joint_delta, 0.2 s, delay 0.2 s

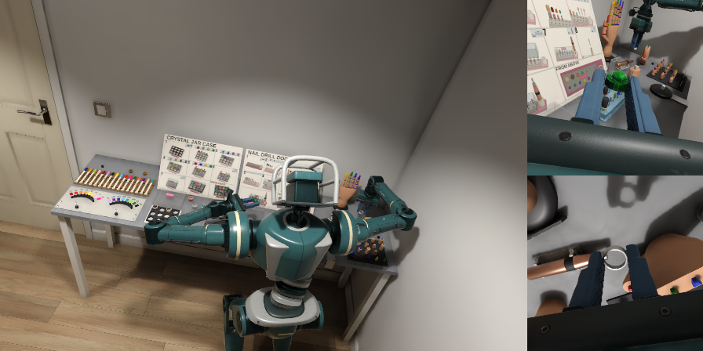R joints 107 82 -116 85 -85 81 -151, 406 -540 84, 0 3 -100, -46 -89 -2, 25. L joints 45 68 -71 127 -1 19 64, 375 67 187, 25 -97 0, -97 -25 1, 23. Torso joints 334. Base. Camera -836 421 1369, 75 -23 -63, -17 -97 16

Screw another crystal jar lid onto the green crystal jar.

R523508521689489531543475 L494499501498501501495477 T503 B500500500
